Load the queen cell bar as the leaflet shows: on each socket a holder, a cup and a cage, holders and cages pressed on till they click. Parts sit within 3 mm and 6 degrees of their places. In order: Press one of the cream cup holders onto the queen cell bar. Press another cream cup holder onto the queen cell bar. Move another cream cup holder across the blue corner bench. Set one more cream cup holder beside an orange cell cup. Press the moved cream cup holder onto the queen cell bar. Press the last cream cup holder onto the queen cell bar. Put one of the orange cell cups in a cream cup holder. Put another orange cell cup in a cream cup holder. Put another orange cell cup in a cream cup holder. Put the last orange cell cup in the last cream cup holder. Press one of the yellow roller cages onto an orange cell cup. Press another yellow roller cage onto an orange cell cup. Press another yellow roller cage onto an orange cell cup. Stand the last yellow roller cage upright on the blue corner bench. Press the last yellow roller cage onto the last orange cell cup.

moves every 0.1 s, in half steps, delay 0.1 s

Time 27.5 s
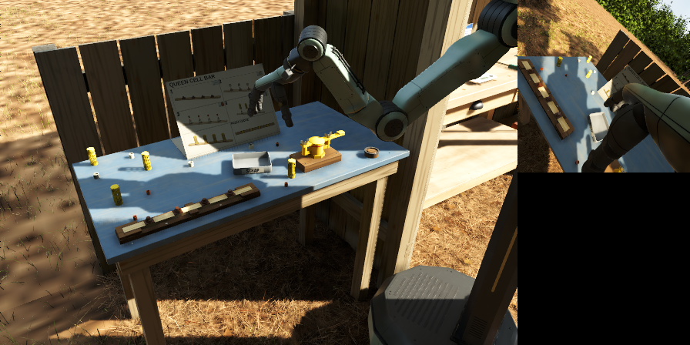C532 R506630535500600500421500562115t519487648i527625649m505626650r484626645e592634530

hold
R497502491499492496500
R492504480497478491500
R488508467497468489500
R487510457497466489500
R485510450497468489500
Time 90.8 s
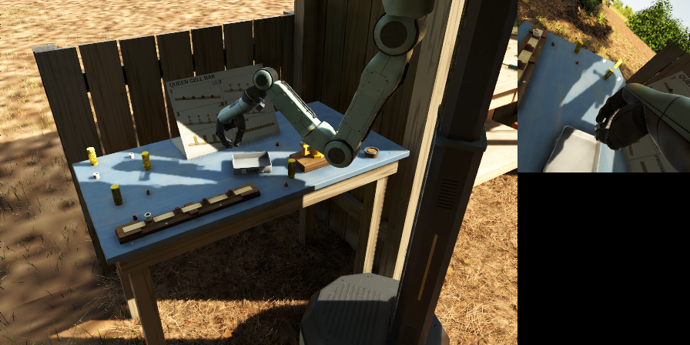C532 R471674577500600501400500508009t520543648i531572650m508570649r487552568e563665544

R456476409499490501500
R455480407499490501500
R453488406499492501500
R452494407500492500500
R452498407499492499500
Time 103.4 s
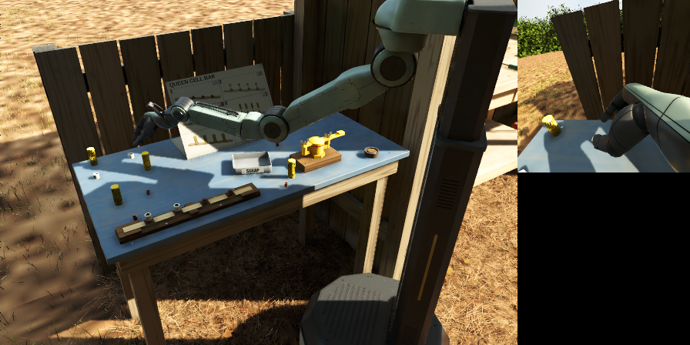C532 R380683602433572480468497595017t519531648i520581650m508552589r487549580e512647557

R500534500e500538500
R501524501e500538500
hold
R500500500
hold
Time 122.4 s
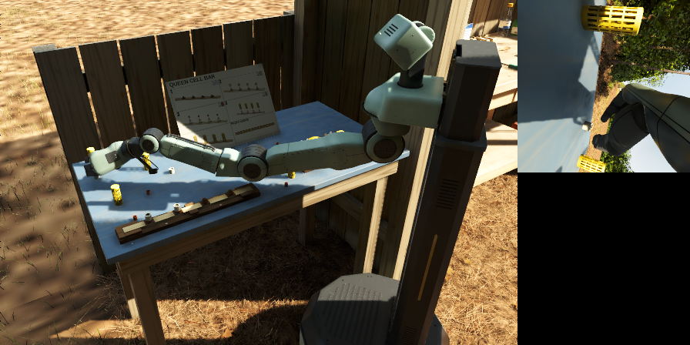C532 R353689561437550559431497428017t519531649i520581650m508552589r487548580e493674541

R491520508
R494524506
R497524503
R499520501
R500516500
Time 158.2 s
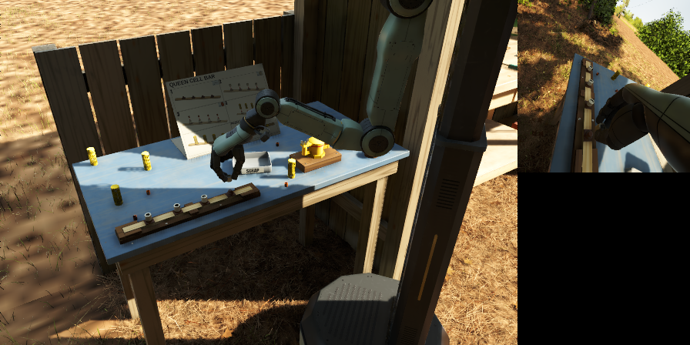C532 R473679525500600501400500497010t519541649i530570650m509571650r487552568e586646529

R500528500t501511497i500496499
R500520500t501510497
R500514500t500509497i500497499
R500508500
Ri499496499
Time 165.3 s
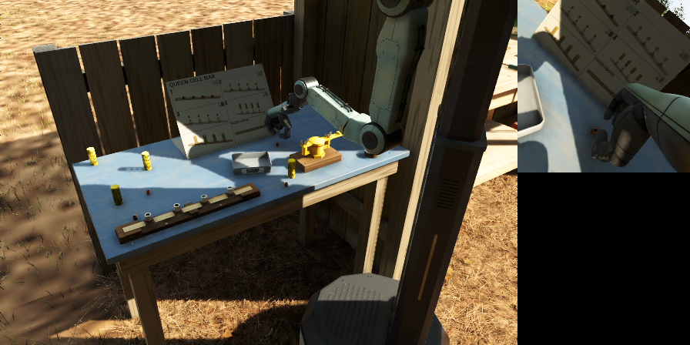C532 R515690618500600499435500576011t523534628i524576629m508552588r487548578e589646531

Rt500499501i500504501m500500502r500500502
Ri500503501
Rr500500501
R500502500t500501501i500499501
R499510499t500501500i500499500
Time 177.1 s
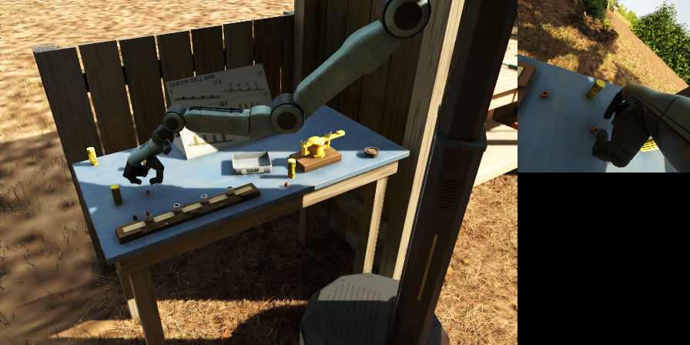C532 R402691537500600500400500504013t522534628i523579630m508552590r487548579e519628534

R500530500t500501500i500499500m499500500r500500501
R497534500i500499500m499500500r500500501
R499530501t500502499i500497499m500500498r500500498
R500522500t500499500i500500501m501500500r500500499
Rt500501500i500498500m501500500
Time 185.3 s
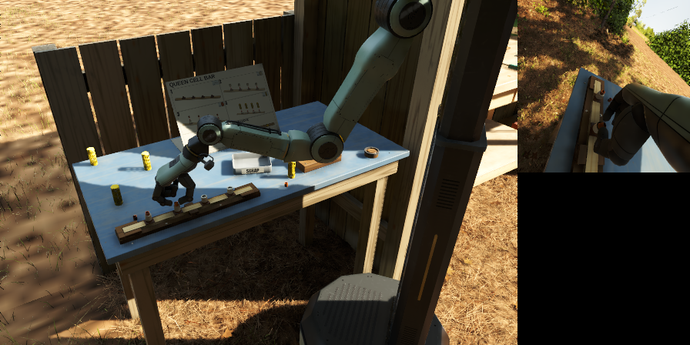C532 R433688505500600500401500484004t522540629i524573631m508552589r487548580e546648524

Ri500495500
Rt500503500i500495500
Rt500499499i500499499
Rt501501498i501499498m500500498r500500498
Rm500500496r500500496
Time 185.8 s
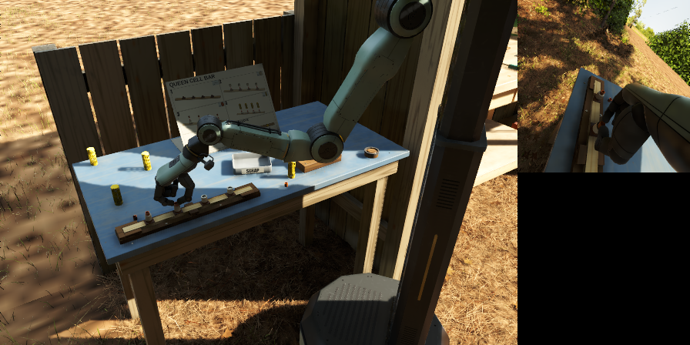C532 R433688505500600500401500484000t522541629i524569631m508552589r487548580e546648524

Rt500503499i500497500
Rm500500496r500500496
Rm500500496r500501497
Rt501503499r500501497
Rt501504499i501497499m500500497r500501498
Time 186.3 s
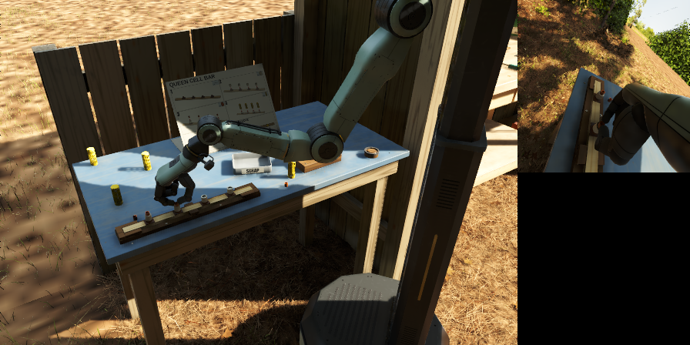C532 R433688505500600500401500484000t522542628i524567631m508552583r487549574e546648524

R501500496r500501498
R504500493
R504502496
R501506499
hold
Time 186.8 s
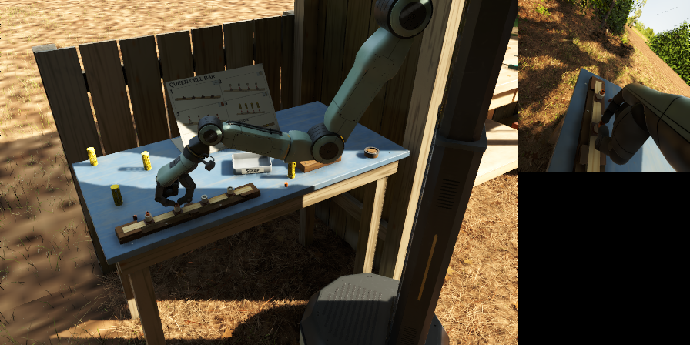C532 R433688504500600500401500484000t522543629i525567631m508552581r487550572e546648523

R500506500
hold
hold
R500500500
hold
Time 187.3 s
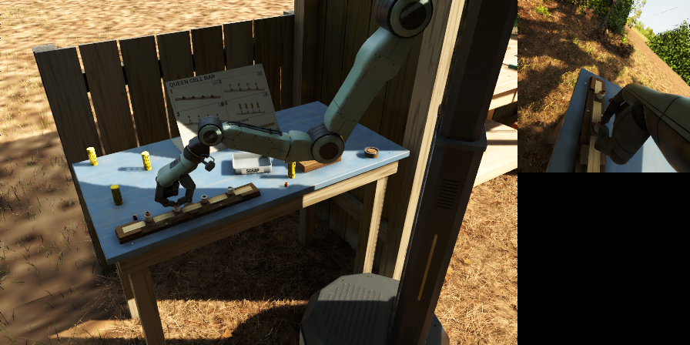C532 R433688504500600500401500484000t522543629i525567631m508552581r487550572e546648524

hold
hold
R500500500
hold
hold
hold
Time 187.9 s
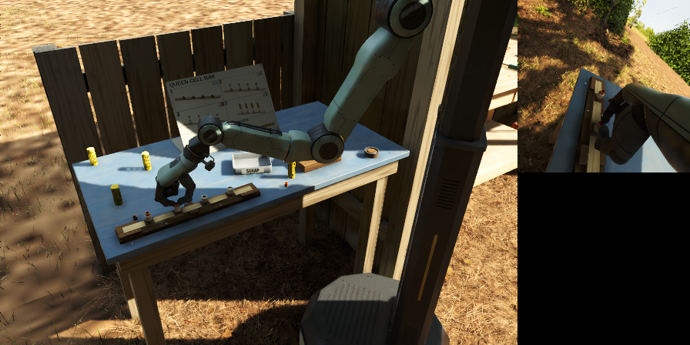C532 R433688504500600500401500484000t522543629i525567631m508552581r487550572e546648524

Rt501503499
Rt500501499i500499499
Rt500499500i500501500
hold
Rt500499500i500501500
Rt500499500i500501500
Rt500498500i500502500
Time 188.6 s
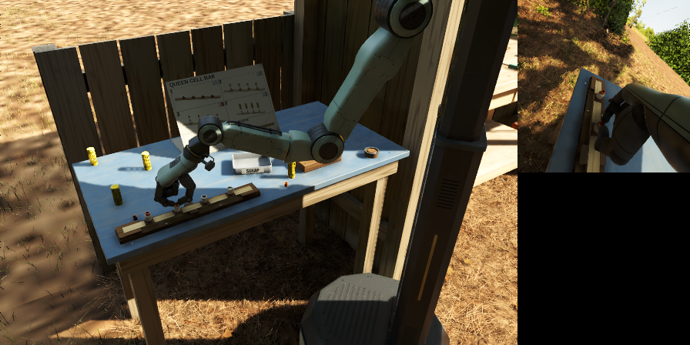C532 R433688504500600500401500484000t522541629i525569631m508552581r487550572e546648523

Rt500494500i499507500m500500501r500500501
Rt500495500m500500505r500499504
Rt500498500m500500507r500499506
Rm500500506r500499506
Rm500500504r500499504
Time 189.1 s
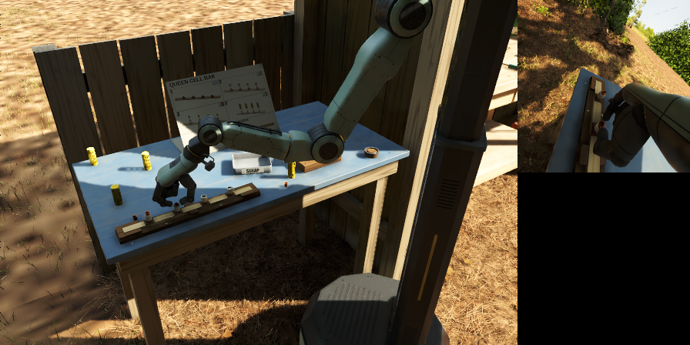C532 R433688504500600500401500484008t522537629i524576631m508552586r487549576e546648524

hold
Rr500500501
Rm500500501
Rt500499500i499501500
R500500500504500501500t500496500i499503500
R500502497511498503500
R501502496520496503500
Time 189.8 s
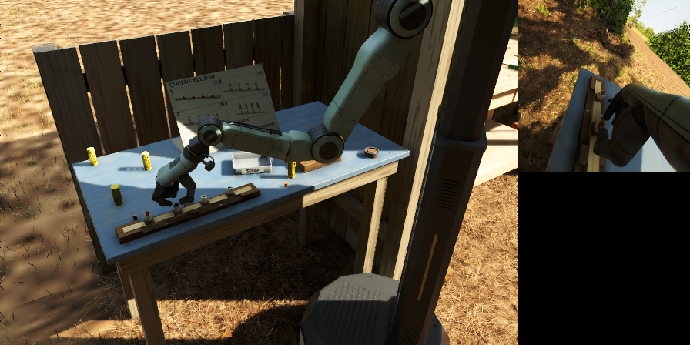C532 R433688504499600502401500484009t522536629i523577631m508552589r487549579e546648523

R501500496527494505500
R500498494531492506500
R500498494532492508500
R501498496532492508500
R501498496534492506500
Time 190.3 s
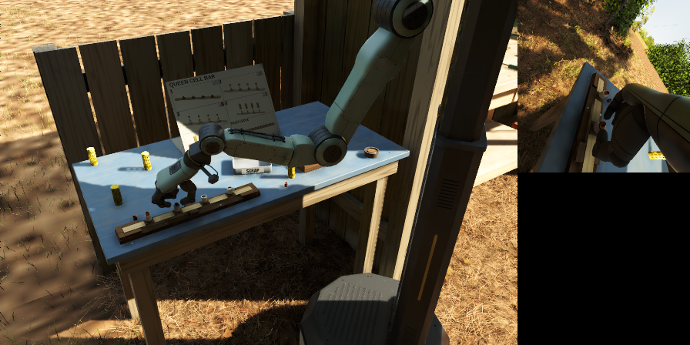C532 R433688504494596526402500478013t522534629i523579631m508552589r487549579e547648519

R501500496534492509500
R501500496534492509500
R503500494532492510500
R503502494530492510500
R501502496524494507500
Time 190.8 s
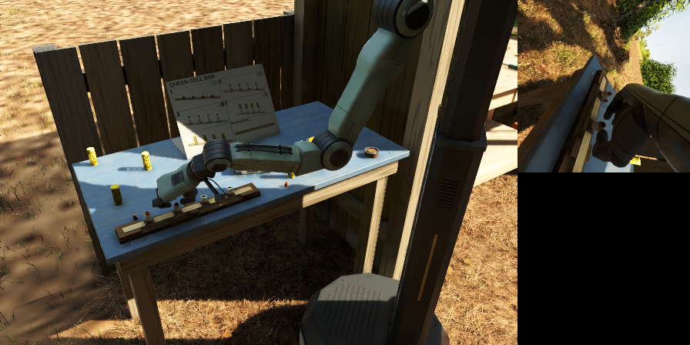C532 R433687504483583554404500470013t522534629i523579631m508552589r487549579e550649514

R500500497517496506500
R499500499508498503500
hold
hold
R501500501500500500500
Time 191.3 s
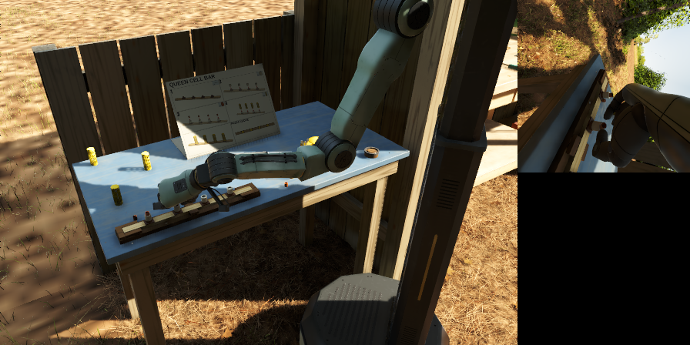C532 R433687504478574564405500467013t522534629i523579631m508552589r487549579e552649513

hold
R500500500
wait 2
Ri500499500
Ri500499499
Rt501503499i501497498m500500498r500500499
Rt500502500i500499500m499500500r500500501
Ri500499500r500499500
Rt500502499i500497499m500500498r500500498
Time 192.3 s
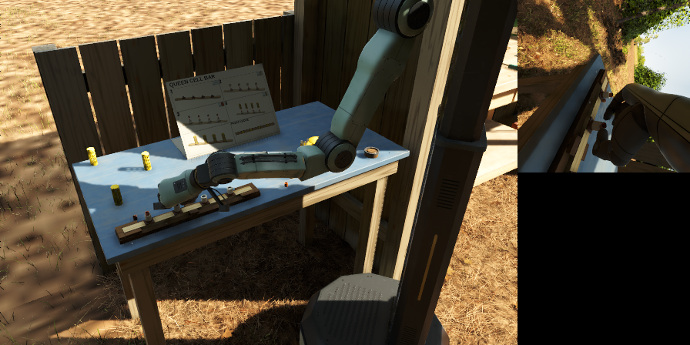C532 R433687504478574564405500467010t522535629i523577630m507552589r487548580e552649513

Rt500499500i500500501m500500499r500500499
Rt500502501i500497501m500500501r500500501
R500502500t500503501i500496501
hold
Rt500503500i501494500
Rt500503500i501495500
Ri501495500
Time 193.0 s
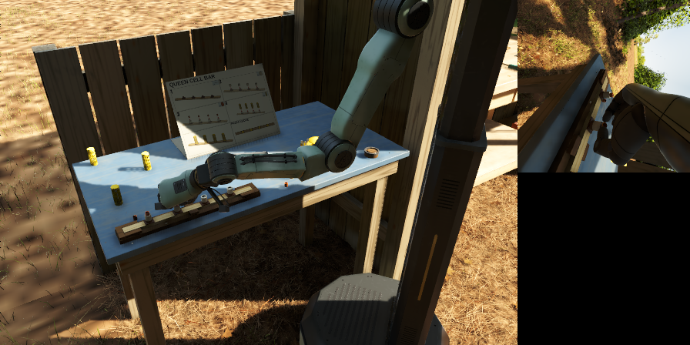C532 R433687504478574564405500467003t522539629i524570631m508552589r487548580e552649513

Rt500499499i500499499
R500500500t500501498i500497498m500501499r500500499
Rt501502498i501496497m500500496r500500496
hold
Rt501503499i501496499m500500496r500500496
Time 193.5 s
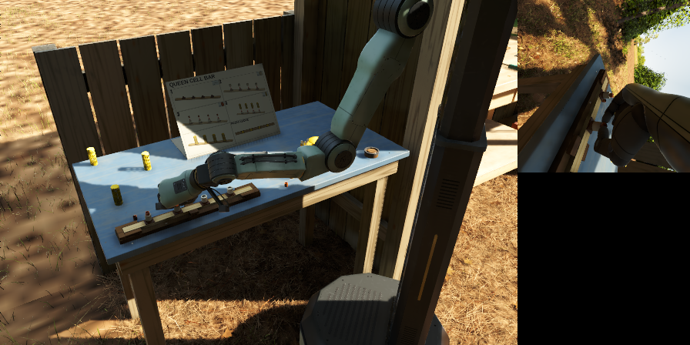C532 R433687504478574564405500467001t522540628i525568630m508552588r487548579e552649513

Ri500497499m500500496r500500497
Rr500500497
Rm501500496r500500497
Rm501500496r500501497
R501498501r500501497
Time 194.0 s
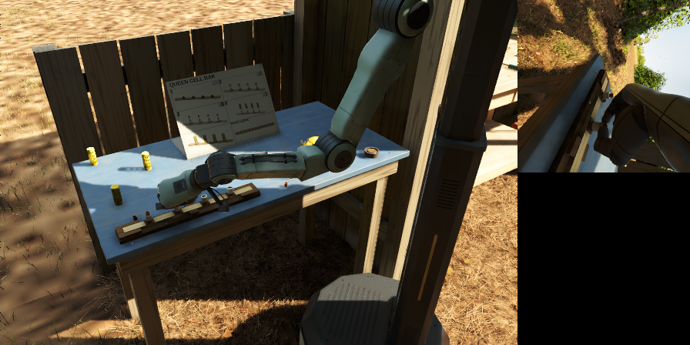C532 R433687504478574564405500467000t523540628i525567630m508552582r487548573e552649513

R501494501m500501498r500501498
R500490500497500500500
R499486501492500497500t500503500i501496499m500501499r500502499
R499486504485500493500
R499488504476500493500
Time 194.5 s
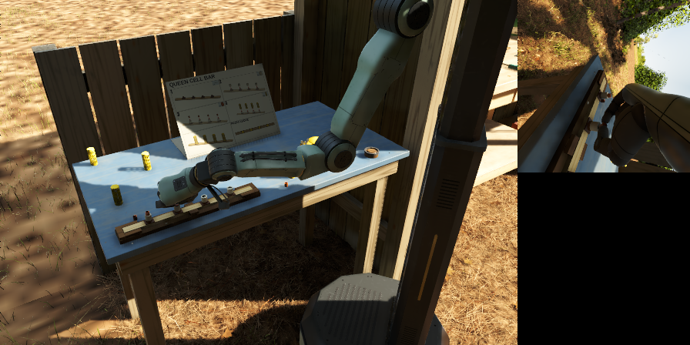C532 R433685504479576562405500467001t523540628i525567630m509553578r487550570e552649513

R499490504470500490500
R498492507469500488500t500504498
R497494506466500488500
R497496506466500488500
R497498506466500488500
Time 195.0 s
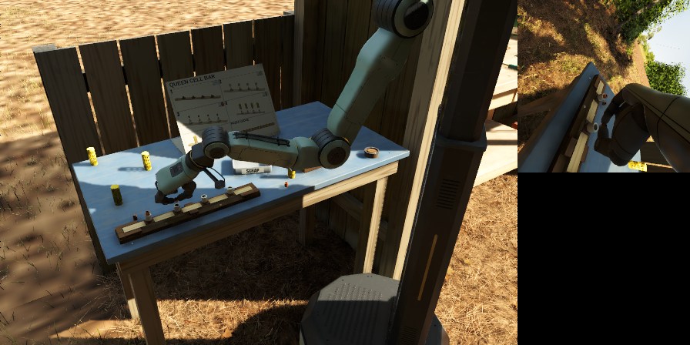C532 R433684504487591539406500467000t522541628i525567631m509554578r487551569e548648518

R497498506466500488500
R500500506469500488500
R500500506470502490500
R499500504475502491500
R499500504480500494500
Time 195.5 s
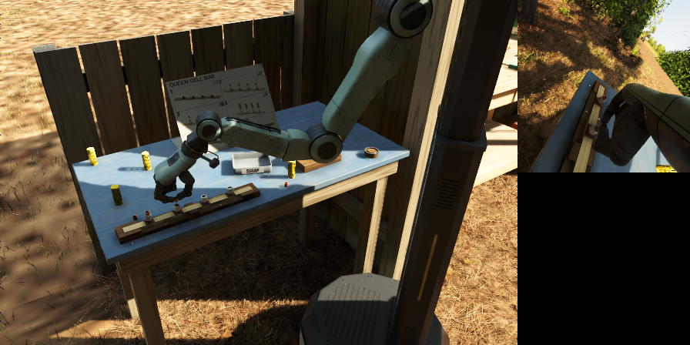C532 R433684504497599510406500467000t522541628i525567631m509554578r487551569e544647523

R499500501489500497500
R500500500496500499500
hold
hold
hold
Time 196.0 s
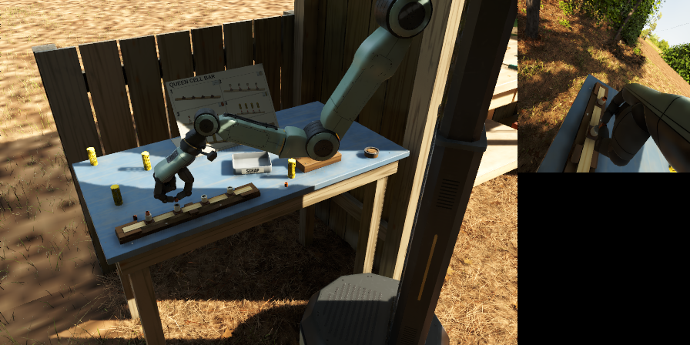C532 R433684504500600500406500467000t522541628i525567631m509554578r487551569e543646525

R500508500
R501514499
R500514497
R500510497
hold
R501502501
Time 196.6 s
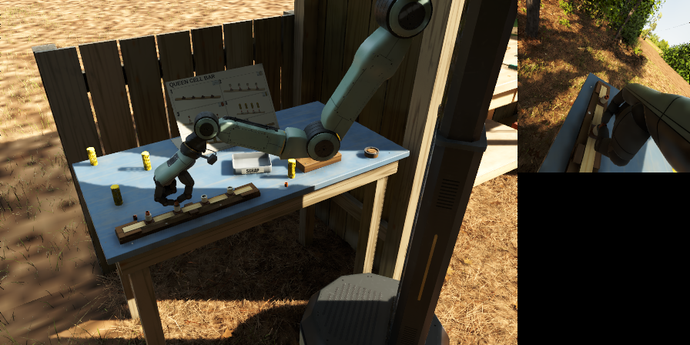C532 R433686503500600500406500467000t522541628i525567631m509554578r487551569e543646525

hold
R500500500
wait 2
R500502500
hold
R499506501
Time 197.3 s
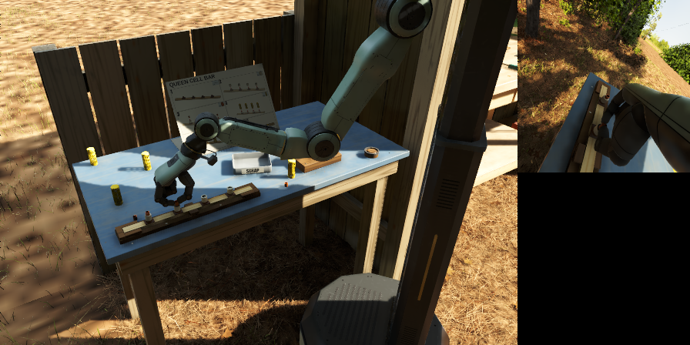C532 R433687504500600500406500467000t522541628i525567631m509554578r487551569e544647525

R499508501
R500508500
hold
hold
R500502500t501503499i500498498
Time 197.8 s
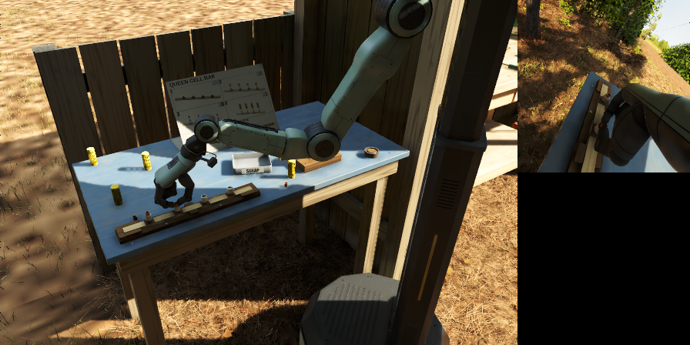C532 R432688504500600500406500467000t522541628i525567631m509554578r487551569e544647525

R500502500t500501500i500499500
Rt500499500i500501500
hold
Rt500499500i500501500
Rt500499500i500501500
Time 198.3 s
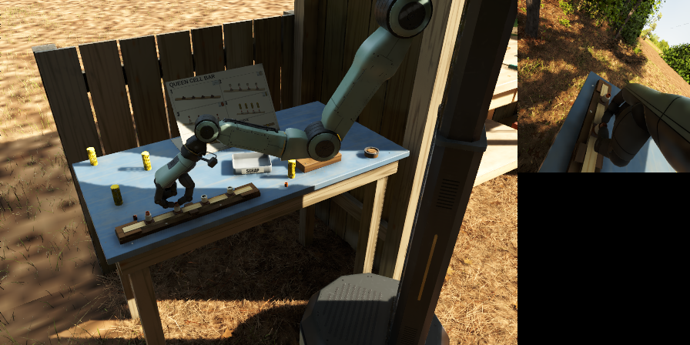C532 R433689504500600500406500467002t522539629i525568631m509554578r487551569e544647525

Rt500497500i499504501
Rt500494501i499509500m500499503r500499503
Rt501495500i499510500m500499507r500498506
Rt500498500i499505500m499499508r500498508
Rt500501500m499500507r500499506
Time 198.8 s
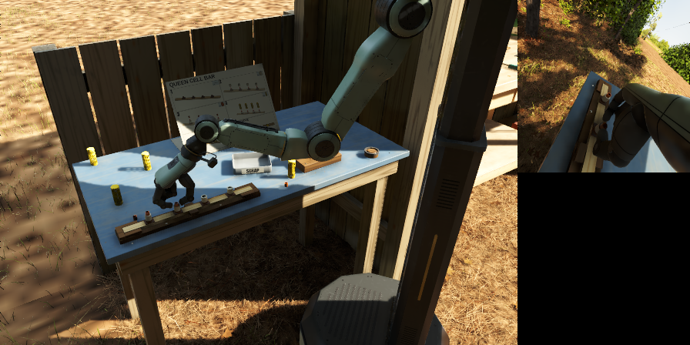C532 R433689504500600500406500467011t522534629i524575631m509553581r487550572e544647525

Rt500503500i500498500m499500505r500499504
hold
Rm500500502r500500502
Rr500500501
R500496500t500498500i499503500
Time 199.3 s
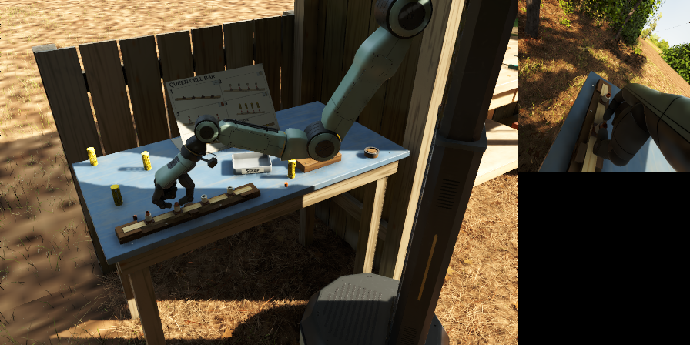C532 R433689504500600500406500467008t522537629i524576631m508552589r487548579e544647525

R494476500t500496500
R480458500t500497500
R452456499500502500500
R429466499500504500500
R415486499500504500500
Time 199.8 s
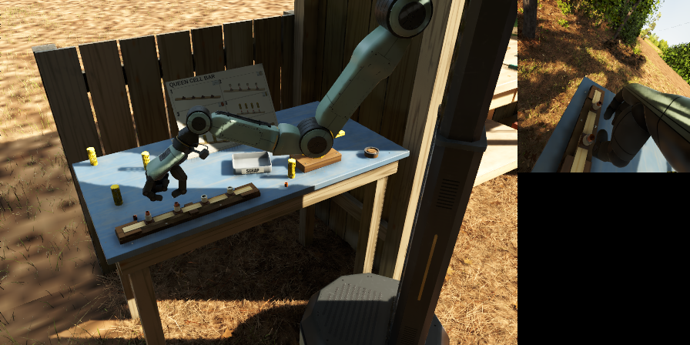C532 R423680503500600500405500469013t522533629i523579631m508552589r487548580e534641524

R415508499500504500500
R428522497500504500500
R442528498500504503500
R449532499500504503500
R459534501500504503500
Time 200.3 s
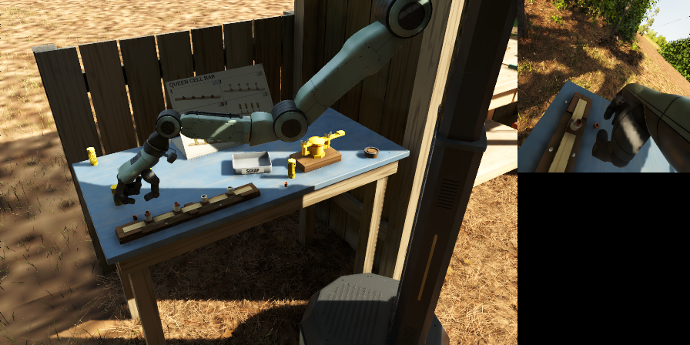C532 R405685503501600500404501472013t522533629i523579631m508552589r487548580e519629523

R469532499500504503500
R484524498
R496510499500502503500
R501504501
R501502501
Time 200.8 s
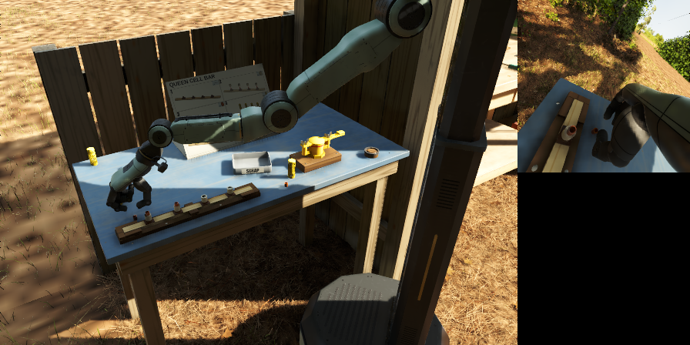C532 R400690503501600500403501474013t522533629i523579631m508552589r487548580e512621522

hold
hold
Rt500501500i500498500
R500504500
R500508500t501503499i501496499m500500498r500500498
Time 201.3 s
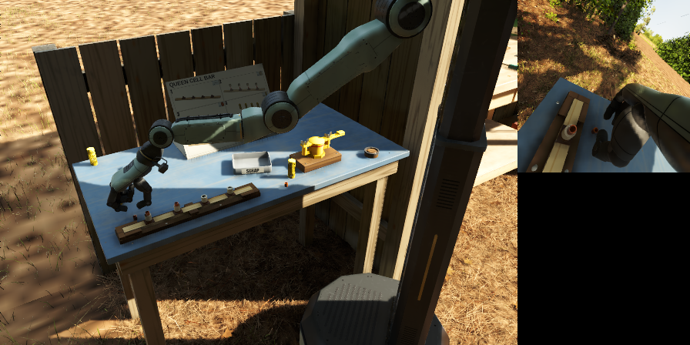C532 R400691503500600500403500474012t522534629i523578631m508552589r487548580e512621523

R500510500t500502500i500499500m500501500r500500501
R501512501t500502499i500498499m500500499r500500499
R501512501t500500501i500501500m500500501r500500501
R500510500m500500501
R500510500
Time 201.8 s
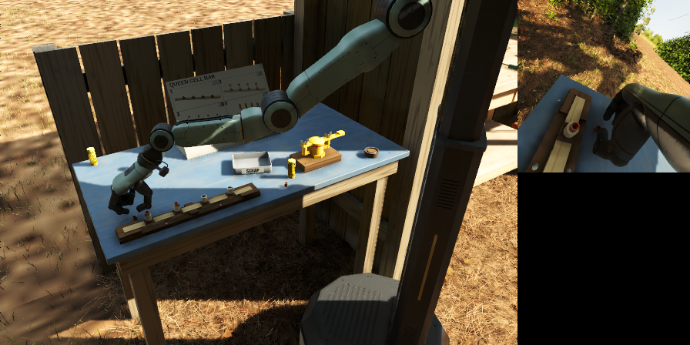C532 R400694503500600500403500474009t522536629i524576630m508552589r487548579e512621523

R500510500
R500510500
R500512500
R500510500
R500510500
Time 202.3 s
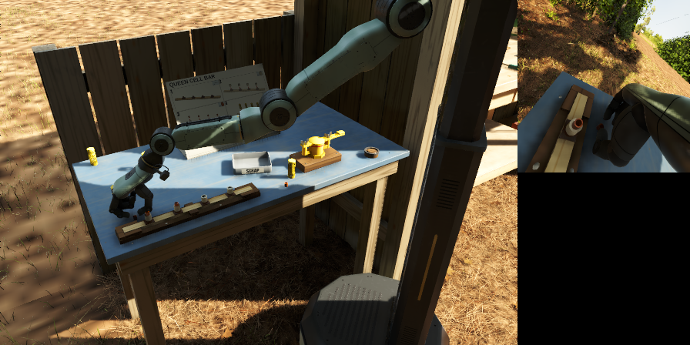C532 R400697503500600500403500474010t522536629i524577630m508553589r487548580e511620522

R500510500
R500512500
R500510500
hold
R500500500
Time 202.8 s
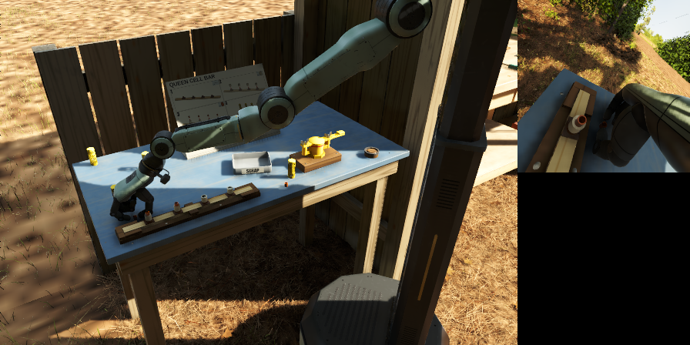C532 R400700503500600500403500474010t522536629i524577630m508553589r487548580e510618522

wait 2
Rt500502499i500498500
Rt500505499i500495500
hold
Rt500503500i501495500
Ri501495500
Ri501495500
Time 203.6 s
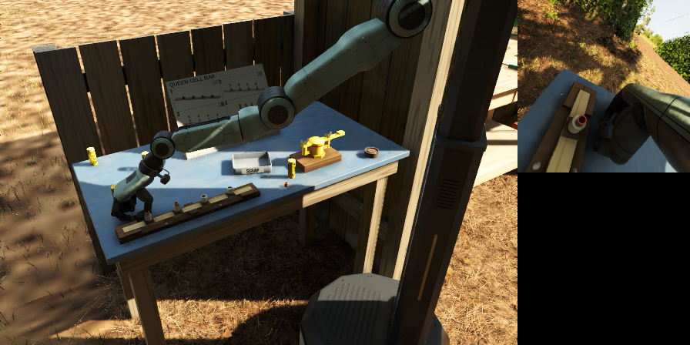C532 R400700503500600500403500474002t522540628i524571631m508553589r487548580e510618522

Rt500502500i500495500
Rt500499500i500499500
Rt500502499i500498499m500500498r500500499
Rt500503498i500498498m500500496r500500496
Rt500505498i500496498
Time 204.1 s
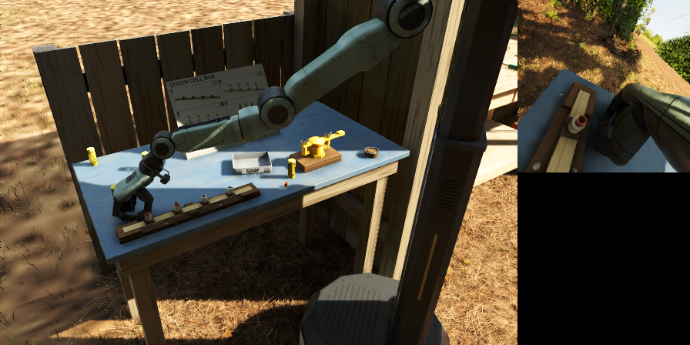C532 R400700503500600500403500474001t522540629i525568631m508553589r487548580e510618522

Rm500500496r500500496
Rm500500496r500500497
Rm500500496r500500497
Rm500500496r500500497
R501494501m500500496r500501497
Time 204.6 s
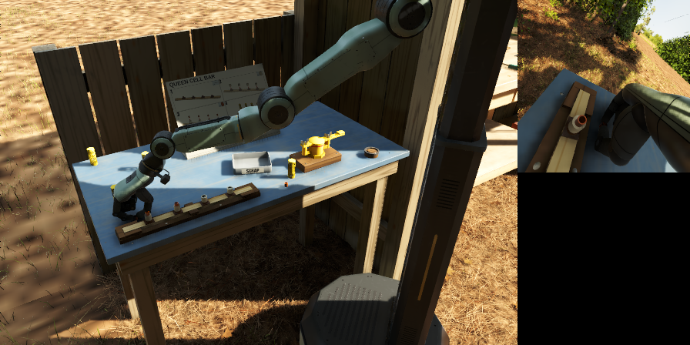C532 R400700503500600500403500474000t522541628i525568631m508553582r487548574e510618522

R508480503
R518466505
R528460506500502500500t501503499m500501499r500501498
R535460508501504499500
R539462509501504499500
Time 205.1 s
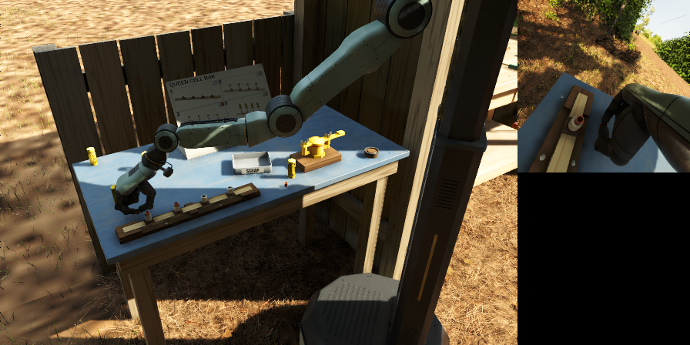C532 R403693504500600500403499475000t522541628i525568631m508553578r487550570e517626523

R544460511500504500500
R552458514500504497500
R561456514500506497500
R572458517500506497500
R582464518500506497500
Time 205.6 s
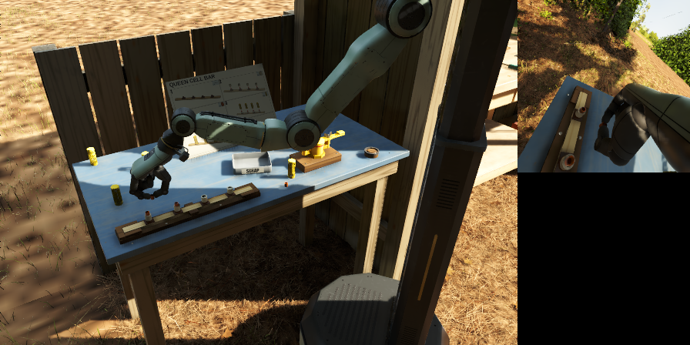C532 R417682507499600500402499480000t522541628i525568631m508554578r487550569e530638524

R587476521501506499500
R592488523500506497500
R592502523500506497500
R589514523500506497500
R570520518500506497500
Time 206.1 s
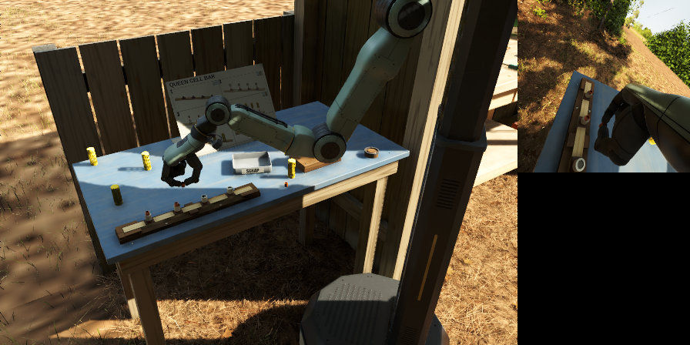C532 R441676512499600500401499485000t522541628i525568631m508554578r487550569e551650526

R548520512500506497500
R524516505
R510512502
R503508500
hold
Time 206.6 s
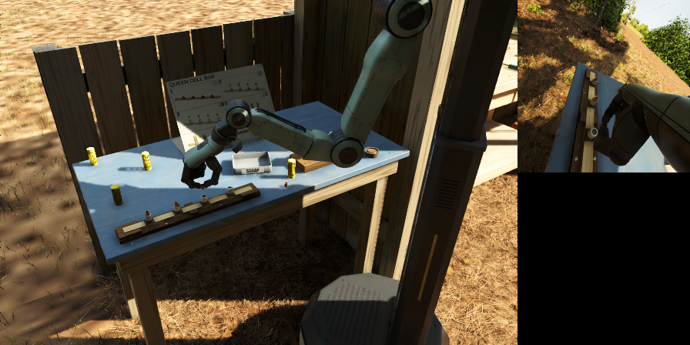C532 R452680515499600500401499489000t522541628i525568631m508554578r487550569e562654527

hold
hold
hold
R501514501
R501528501
R503530500
